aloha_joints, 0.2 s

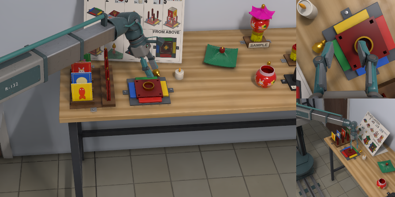R joints -42 85 141 141 -25 -75 -108, 687 458 79, 40 -18 -90, -42 -91 -1, 46. Torso joints 662. Base. Camera 458 -1062 1284, 11 74 -66, 99 -11 3
[-0.741, 1.479, 0.141, 0.141, -0.429, -1.311, -1.889, 0.48, 0.662, 0.000, 0.000, 0.000]

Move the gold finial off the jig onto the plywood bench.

[-0.723, 1.505, 0.168, 0.168, -0.300, -1.463, -1.682, 0.48, 0.662, 0.000, 0.000, 0.000]
